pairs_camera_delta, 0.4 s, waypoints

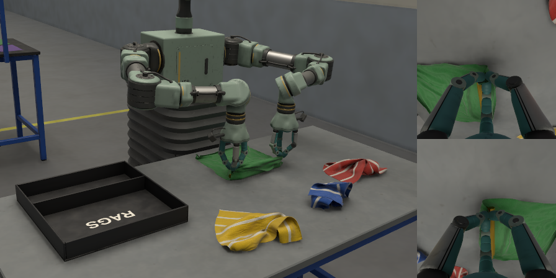R 78 87 1556, -3 94 34, -11 -34 93, 0, tips 0 -3 146, 7 9 146, -7 2 142. L 252 49 1685, -4 94 34, 92 17 -36, 1, tips 0 6 147, 5 -8 147, -9 -5 141. Base. Camera 655, 4 -94 -34

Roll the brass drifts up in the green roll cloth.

R: position x=+0 y=+0 z=+0 grip=+25 thumb thumb_x=+0 thumb_y=+24 thumb_z=-17 index index_x=-29 index_y=-22 index_z=-25 middle middle_x=+21 middle_y=-11 middle_z=-16 | L: position x=+0 y=+0 z=+0 grip=+23 thumb thumb_x=+0 thumb_y=-26 thumb_z=-18 index index_x=-30 index_y=+22 index_z=-28 middle middle_x=+20 middle_y=+11 middle_z=-14 | base forward=+0 left=+0 turn_left=+0.0
